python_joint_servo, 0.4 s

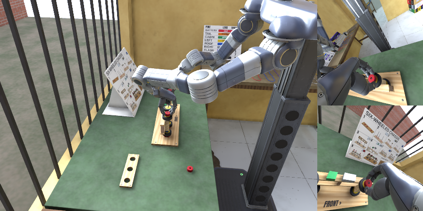R joints 35 35 -82 106 -3 -98 74, 467 -110 151, 3 0 -100, 91 -41 3, 19, tips 14 30 124, 24 65 125, 6 64 125, -10 42 56, -22 42 51. L joints 22 73 -92 54 111 -98 -121, 465 119 151, -2 -1 -100, 89 46 -3, 19, tips 15 -29 124, 24 -62 126, 6 -62 125, -10 -42 56, -22 -41 51. Torso joints 680. Base. Camera 423 1048 776, 8 -84 -53, -99 -10 1
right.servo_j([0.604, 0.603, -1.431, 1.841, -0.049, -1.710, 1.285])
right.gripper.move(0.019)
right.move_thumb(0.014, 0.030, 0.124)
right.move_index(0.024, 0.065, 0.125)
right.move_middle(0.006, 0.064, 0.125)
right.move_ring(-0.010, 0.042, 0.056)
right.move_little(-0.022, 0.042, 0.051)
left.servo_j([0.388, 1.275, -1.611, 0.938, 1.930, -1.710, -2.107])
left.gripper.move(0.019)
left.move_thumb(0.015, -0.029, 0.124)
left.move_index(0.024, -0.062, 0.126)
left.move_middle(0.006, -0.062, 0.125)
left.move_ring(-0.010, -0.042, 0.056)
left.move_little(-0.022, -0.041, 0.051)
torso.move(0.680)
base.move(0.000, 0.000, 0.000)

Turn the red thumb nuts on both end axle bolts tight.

right.servo_j([0.478, 0.602, -1.346, 1.785, -0.089, -1.833, 1.412])
right.gripper.move(0.004)
right.move_thumb(0.016, 0.042, 0.121)
right.move_index(0.023, 0.058, 0.123)
right.move_middle(0.006, 0.058, 0.123)
left.servo_j([0.326, 1.285, -1.617, 0.887, 1.900, -1.780, -2.237])
left.gripper.move(0.004)
left.move_thumb(0.015, -0.041, 0.120)
left.move_index(0.023, -0.055, 0.123)
left.move_middle(0.006, -0.057, 0.123)
left.move_little(-0.021, -0.040, 0.052)
